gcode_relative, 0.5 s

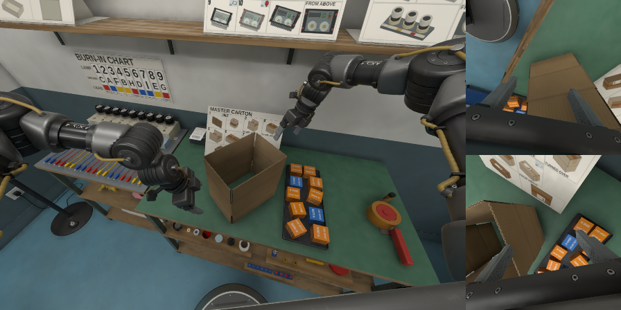R 663 -283 299, 9 22 -97, 43 -89 -16, 110. L 434 83 235, 15 -31 -94, 99 5 14, 90. Base. Head -5 47. Camera 130 -8 758, 68 -6 -73, -9 -100 0

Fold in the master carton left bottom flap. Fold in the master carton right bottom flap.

T1 G91 G1 X-65.0 Y80.2 Z5.8 A-10.6 B4.2 C4.9 S110.0
T2 G91 G1 X18.2 Y-33.0 Z23.8 A-1.8 B6.1 C23.8 S77.8
